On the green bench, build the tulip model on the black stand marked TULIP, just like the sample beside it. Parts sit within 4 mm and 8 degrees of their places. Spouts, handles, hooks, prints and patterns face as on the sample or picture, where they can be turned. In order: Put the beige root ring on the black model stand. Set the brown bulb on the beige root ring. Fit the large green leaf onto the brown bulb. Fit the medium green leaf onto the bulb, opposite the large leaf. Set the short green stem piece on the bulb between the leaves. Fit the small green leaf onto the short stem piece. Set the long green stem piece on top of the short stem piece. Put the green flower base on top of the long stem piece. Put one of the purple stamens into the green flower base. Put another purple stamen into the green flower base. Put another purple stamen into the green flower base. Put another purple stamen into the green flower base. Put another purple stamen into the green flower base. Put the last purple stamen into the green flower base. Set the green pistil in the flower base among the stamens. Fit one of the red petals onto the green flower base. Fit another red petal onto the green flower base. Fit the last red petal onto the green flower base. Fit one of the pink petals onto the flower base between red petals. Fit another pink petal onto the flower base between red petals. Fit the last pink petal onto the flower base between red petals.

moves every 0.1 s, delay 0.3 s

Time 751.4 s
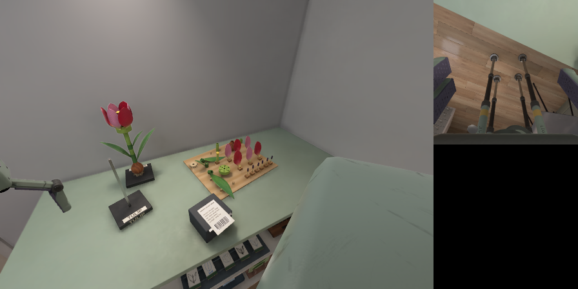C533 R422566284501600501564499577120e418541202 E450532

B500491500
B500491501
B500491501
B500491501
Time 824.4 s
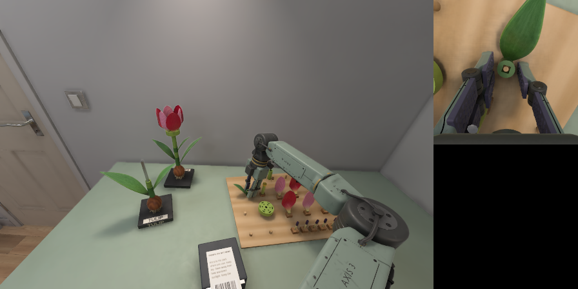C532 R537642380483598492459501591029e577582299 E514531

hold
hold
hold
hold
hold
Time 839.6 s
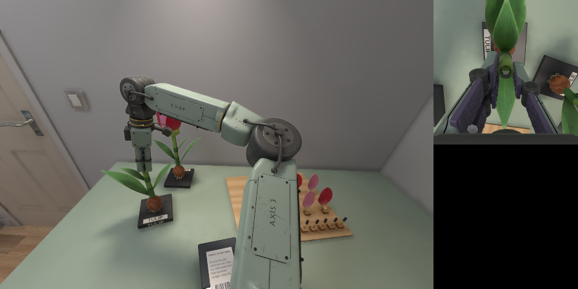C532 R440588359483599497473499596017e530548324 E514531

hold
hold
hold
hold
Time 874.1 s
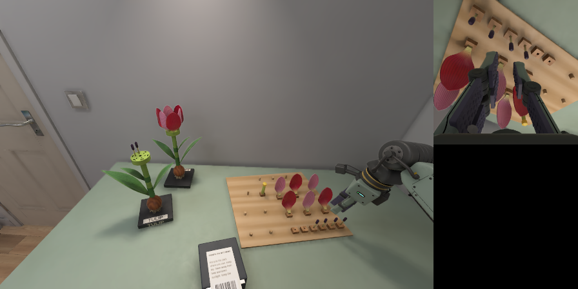C532 R607618337488597521419502442019e595579238 E514531

hold
hold
hold
R500500500
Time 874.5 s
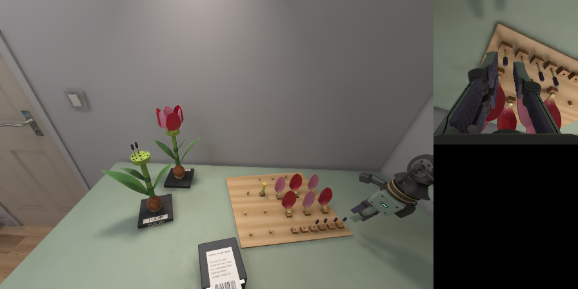C532 R619623335488596524414502449019e595582238 E514531

hold
R499506502
R497516506500501500500
R496522507
R497519506
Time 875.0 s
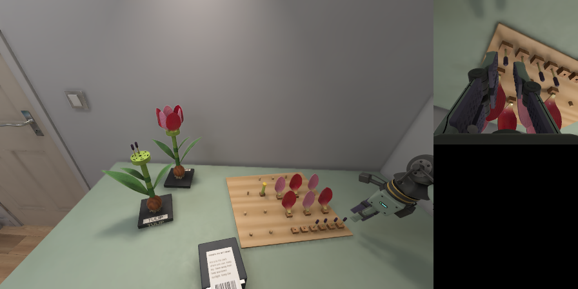C532 R619623335489596524414503449019e595582238 E514531

R498512503
R499505501
R500501500
hold
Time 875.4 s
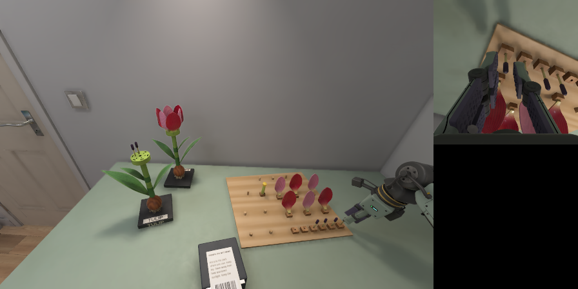C532 R617630338489596524414503449019e595586239 E514531

R500500500501500500488
hold
R500500500500500500500
hold
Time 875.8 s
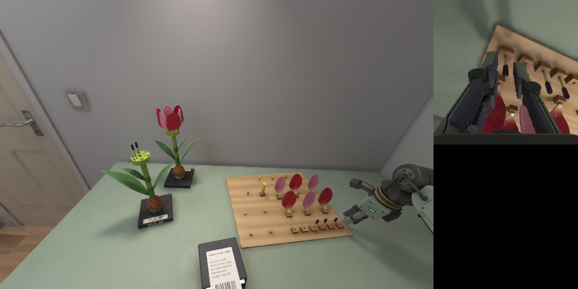C532 R617631338489596524414503449019e595586239 E514531

hold
hold
hold
hold
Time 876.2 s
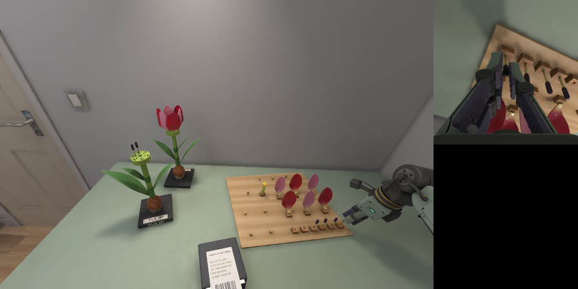C532 R617631338489596524414503449007e595586238 E514531

R500488500
R500478499
R500482499
R499491500
R493480501
R483463502
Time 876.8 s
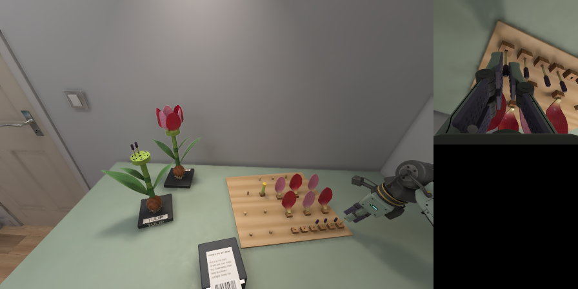C532 R617627338489596524414503449007e595583239 E514531

R466456503500501500500
R451460504
R441467505499502500500
R437473505
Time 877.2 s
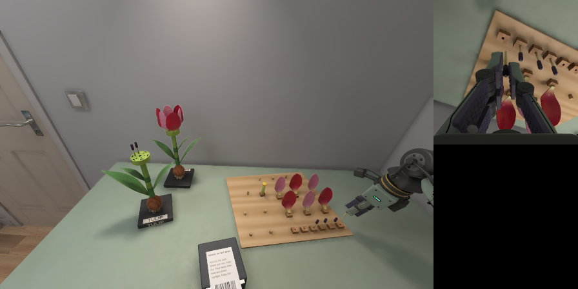C532 R614617338489596524414503450007e595579239 E514531

R435476505500502501500
R434478505500502501500
R435479505500502501500
R434478506
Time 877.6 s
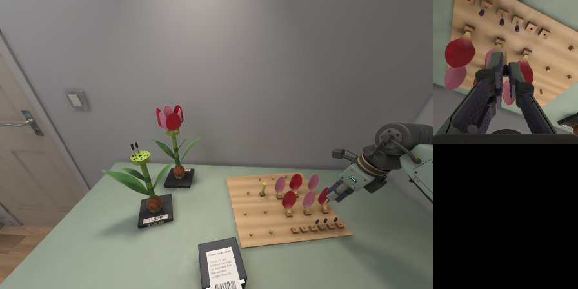C532 R591602340490597524413504452007e594569239 E514531

R435478506500502501500
R433478506499502501500
R434478506499502501500
R435478506500502501500e490486539
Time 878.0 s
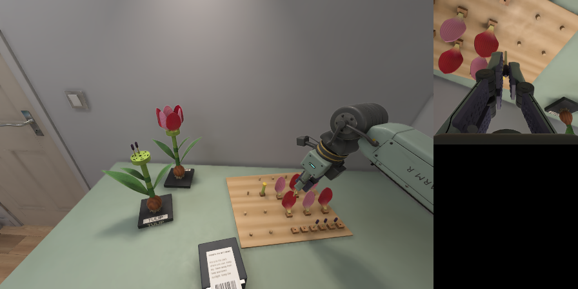C532 R563593342491596525411503454007e592560244 E514531

R436478505e490495546
R437479505500501501500e486494549
R435478506500502501500e479487550
R435478506500502501500e473486551
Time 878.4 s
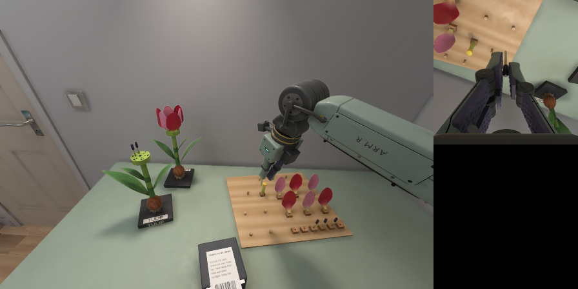C532 R534583345492597524410503457007e587550258 E514531

R436478506500502501500e468490554
R435478506e463490553
R436478505500502501500e457490550
R435478505e452487544
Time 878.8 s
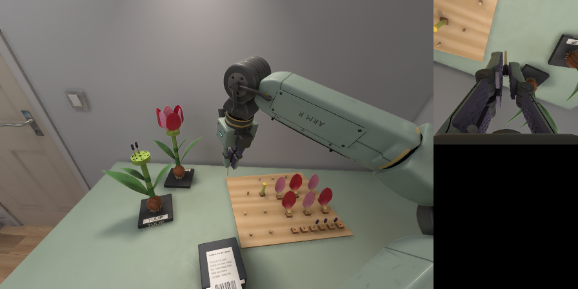C532 R503572347492597524408502460007e574544285 E514531

R435481506501502500500e448490541
R435485506e444491537
R432490505501501501500e440496536
R434495505500501501500e442496528
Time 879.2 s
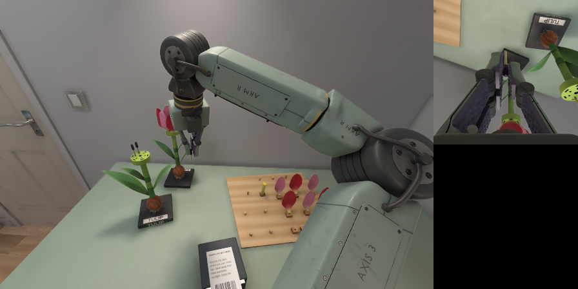C532 R475563350492597524407501462007e554539305 E514531

R441502505500501501500e448498521
R455506504e459507518
R476505502e478511513
R492503502e493506506
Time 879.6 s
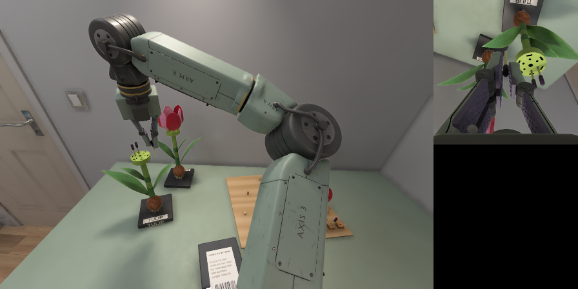C532 R450559351492597524407501464007e534537316 E514531

hold
hold
R501500500
hold
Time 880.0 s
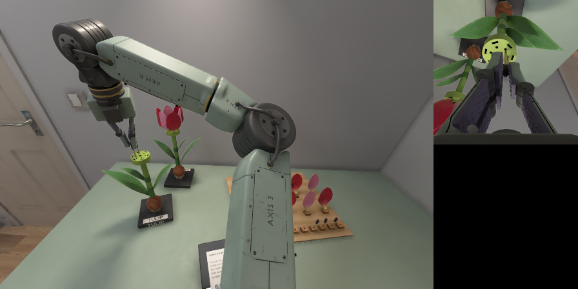C532 R437561352492597524406501465007e523539321 E514531

R500501500
R500503500
R500504500
R500504500
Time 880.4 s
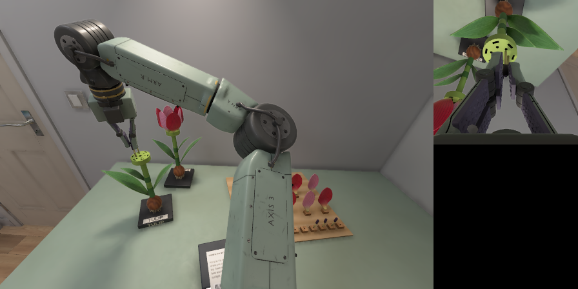C532 R438561353492597524406501465007e523540321 E514531

R500504500
R500504500
hold
hold
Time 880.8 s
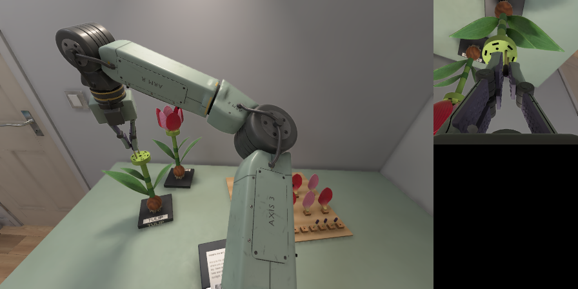C532 R438562352492597524406501465007e524540321 E514531

hold
R501503500
R501506500
R500507501
R500506501
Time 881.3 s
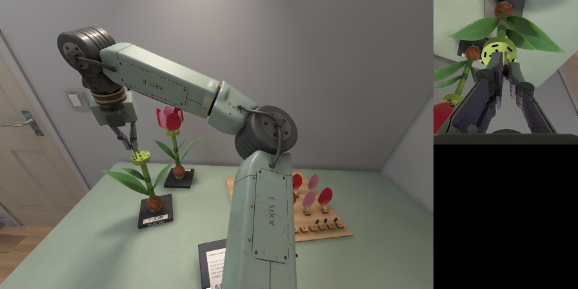C532 R438563352492597524406501465007e524541321 E514531

R500506501
R500506502
hold
R501505502
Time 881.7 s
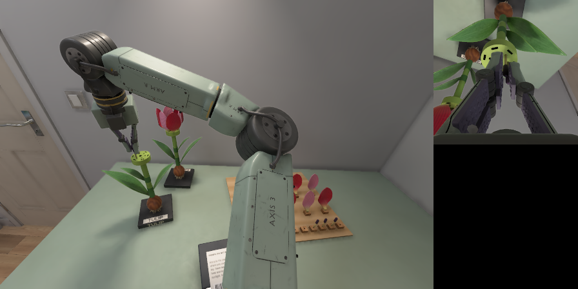C532 R438565353492597524406501465007e525541322 E514531

hold
hold
R500503501
R501501501500500499507
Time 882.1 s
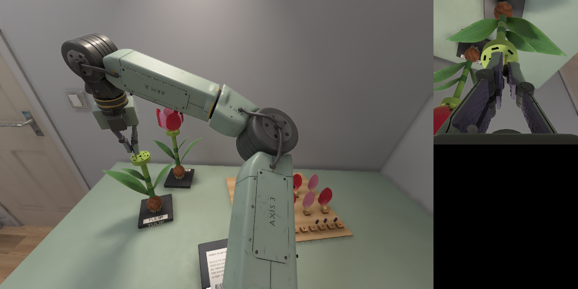C532 R438566353491597525406501465007e525542322 E514531

hold
R500501501
hold
hold
hold
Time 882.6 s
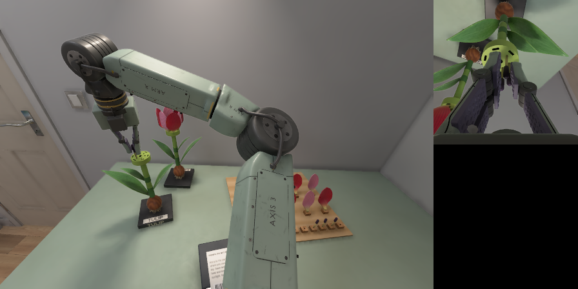C532 R438566353492597525406501465014e525542322 E514531

R502483496
R506469493500501500500
R521478491499505501500
R539499492498510501505e532504492
R553516494497514501500e546514491
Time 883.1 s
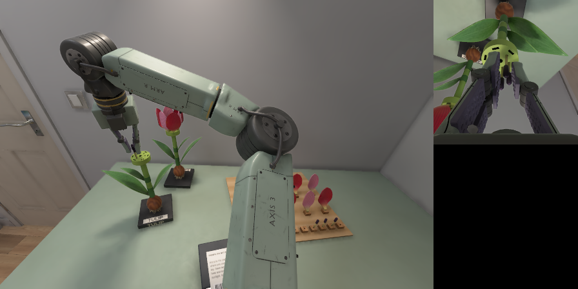C532 R438561352492597525406501465014e524538320 E514531

R559525495497516501500
R561528494496516501500
R562528494496516501500
R561528494497517501500
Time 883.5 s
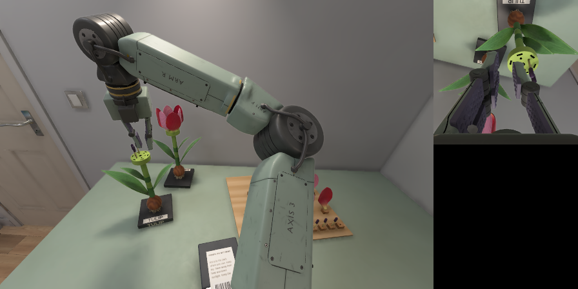C532 R456562349494597523402499480019e542542315 E514531

R561529494497517501500e550512463
R563529494497517501500e547511458
R561527493497516500500
R562528494497516500500e537510453
